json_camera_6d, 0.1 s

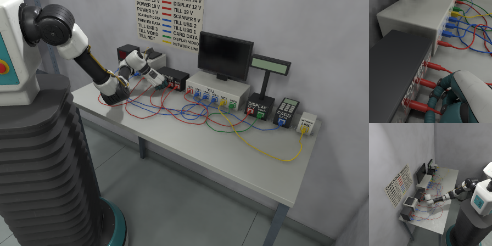R -130 -205 1427, 13 44 89, 83 44 -34, 0, tips 18 37 106, 20 53 108, 7 44 64, -10 42 57, -22 41 52. Base. Camera 695, 3 -81 -59
{"arm": {"position": [-0.130, -0.205, 1.427], "rotation": [0.541, -0.784, 0.306, 0.831, 0.440, -0.341], "gripper": 0.000, "thumb": [0.018, 0.037, 0.106], "index": [0.020, 0.053, 0.108], "middle": [0.007, 0.044, 0.064], "ring": [-0.010, 0.042, 0.057], "little": [-0.022, 0.041, 0.052]}, "base": [0.000, 0.000, 0.000]}

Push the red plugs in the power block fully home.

{"arm": {"position": [-0.130, -0.205, 1.427], "rotation": [0.540, -0.784, 0.308, 0.832, 0.439, -0.339], "gripper": 0.008, "thumb": [0.018, 0.029, 0.107], "index": [0.018, 0.064, 0.108], "middle": [0.007, 0.043, 0.073], "ring": [-0.010, 0.040, 0.064], "little": [-0.021, 0.039, 0.058]}, "base": [0.000, 0.000, 0.000]}
